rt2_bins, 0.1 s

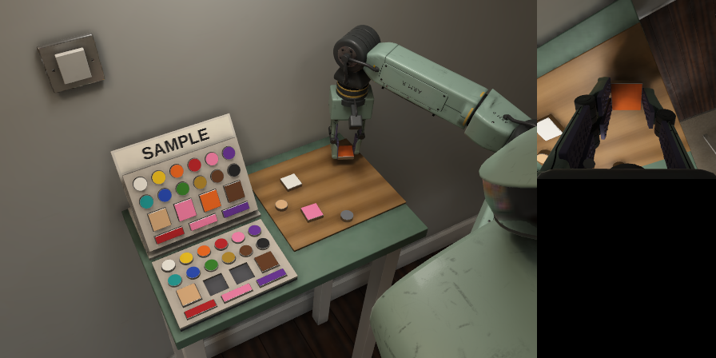R 724 -220 51, 0 0 -100, -50 -87 0, 35. Base. Camera 63 354 833, 61 -35 -72, -51 -86 -1

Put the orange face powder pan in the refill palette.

0 122 142 130 128 128 132 199 128 128 128
